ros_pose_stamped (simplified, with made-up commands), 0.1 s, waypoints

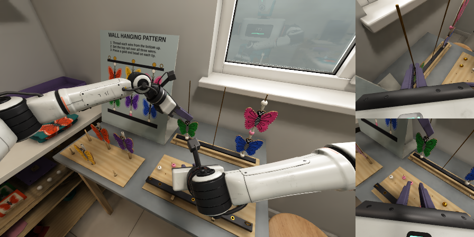R 459 64 798, 64 25 -73, 36 -93 -1, 28. L 648 110 879, 44 -54 -72, -78 -63 0, 8. Base. Camera 154 23 1249, 77 21 -60, 26 -96 0
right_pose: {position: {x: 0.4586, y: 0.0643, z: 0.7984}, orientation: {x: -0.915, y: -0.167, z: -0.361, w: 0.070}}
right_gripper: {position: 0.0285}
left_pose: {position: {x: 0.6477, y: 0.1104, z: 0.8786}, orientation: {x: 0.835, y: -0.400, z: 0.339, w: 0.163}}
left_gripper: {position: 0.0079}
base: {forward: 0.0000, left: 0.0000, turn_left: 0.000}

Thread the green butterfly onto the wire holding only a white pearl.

right_pose: {position: {x: 0.4585, y: 0.0644, z: 0.7983}, orientation: {x: -0.916, y: -0.170, z: -0.358, w: 0.069}}
left_pose: {position: {x: 0.6479, y: 0.1106, z: 0.8793}, orientation: {x: 0.834, y: -0.404, z: 0.338, w: 0.164}}
left_gripper: {position: 0.0229}
